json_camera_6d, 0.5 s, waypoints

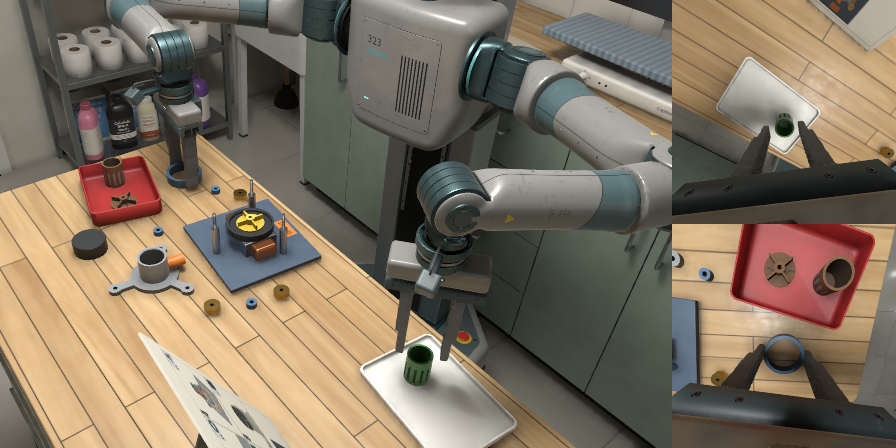R -313 -109 1339, -5 79 62, -55 -54 64, 71. L 124 173 928, -5 78 62, -98 -16 13, 52. Camera 777, 5 -79 -62
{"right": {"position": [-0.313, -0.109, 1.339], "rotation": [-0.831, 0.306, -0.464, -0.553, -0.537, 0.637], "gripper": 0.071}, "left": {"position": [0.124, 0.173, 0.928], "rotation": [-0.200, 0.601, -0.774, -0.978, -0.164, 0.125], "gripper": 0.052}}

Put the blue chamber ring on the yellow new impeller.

{"right": {"position": [-0.268, -0.136, 1.251], "rotation": [-0.831, 0.306, -0.464, -0.553, -0.538, 0.636], "gripper": 0.061}, "left": {"position": [0.124, 0.173, 0.928], "rotation": [-0.200, 0.601, -0.774, -0.978, -0.163, 0.126], "gripper": 0.052}}
